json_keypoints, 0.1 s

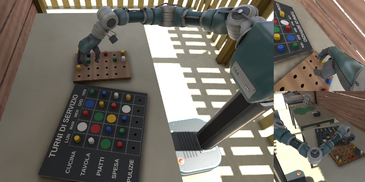R 642 -288 101, 0 0 -100, 95 30 0, 34, tips 15 22 124, 24 71 125, 6 71 125, -10 40 66, -22 39 60. Base. Camera 574 315 715, -16 -55 -82, -98 18 7
{"arm": {"points": [641.7, -288.4, 221.1, 616.3, -296.4, 101.0, 668.1, -280.1, 101.2], "thumb": [14.9, 21.9, 124.1], "index": [23.8, 71.2, 125.3], "middle": [6.3, 71.3, 125.2], "ring": [-10.1, 40.2, 65.9], "little": [-21.5, 38.9, 59.8]}, "base": [0.0, 0.0, 0.000]}

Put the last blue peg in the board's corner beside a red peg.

{"arm": {"points": [678.1, -331.4, 214.0, 653.2, -339.9, 93.9, 704.9, -323.7, 94.2], "thumb": [15.1, 22.7, 124.7], "middle": [6.3, 71.4, 125.2], "ring": [-10.1, 40.1, 65.1], "little": [-21.4, 38.7, 60.0]}}
